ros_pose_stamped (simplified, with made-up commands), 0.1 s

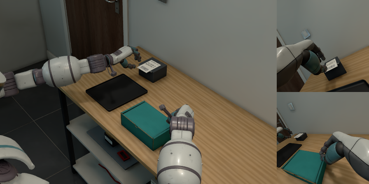R 835 -133 151, 4 67 -74, 100 4 9, 0, tips 20 50 152, 30 65 155, 6 63 154. L 1019 328 139, 68 2 -73, -73 -6 -68, 22, tips 22 -36 153, 30 -79 154, 6 -79 154. Base. Camera -7 -922 1153, 51 61 -60, 77 -64 0
right_pose: {position: {x: 0.8349, y: -0.1334, z: 0.1505}, orientation: {x: -0.634, y: -0.684, z: -0.277, w: 0.231}}
right_gripper: {position: 0.0000}
right_thumb: {thumb_x: 0.0204, thumb_y: 0.0495, thumb_z: 0.1517}
right_index: {index_x: 0.0303, index_y: 0.0648, index_z: 0.1547}
right_middle: {middle_x: 0.0057, middle_y: 0.0627, middle_z: 0.1542}
left_pose: {position: {x: 1.0189, y: 0.3278, z: 0.1390}, orientation: {x: -0.680, y: 0.636, z: -0.259, w: 0.259}}
left_gripper: {position: 0.0223}
left_thumb: {thumb_x: 0.0215, thumb_y: -0.0364, thumb_z: 0.1535}
left_index: {index_x: 0.0298, index_y: -0.0791, index_z: 0.1544}
left_middle: {middle_x: 0.0056, middle_y: -0.0791, middle_z: 0.1540}
base: {forward: 0.0000, left: 0.0000, turn_left: 0.000}

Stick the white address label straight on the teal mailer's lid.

right_pose: {position: {x: 0.8428, y: -0.1489, z: 0.1529}, orientation: {x: -0.615, y: -0.674, z: -0.285, w: 0.294}}
right_thumb: {thumb_x: 0.0213, thumb_y: 0.0503, thumb_z: 0.1514}
right_index: {index_x: 0.0302, index_y: 0.0643, index_z: 0.1542}
left_pose: {position: {x: 1.0186, y: 0.3211, z: 0.1344}, orientation: {x: -0.674, y: 0.632, z: -0.260, w: 0.280}}
left_thumb: {thumb_x: 0.0216, thumb_y: -0.0364, thumb_z: 0.1535}
left_index: {index_x: 0.0294, index_y: -0.0792, index_z: 0.1543}
left_middle: {middle_x: 0.0056, middle_y: -0.0793, middle_z: 0.1539}
base: {forward: -0.0001, left: -0.0001, turn_left: 0.000}
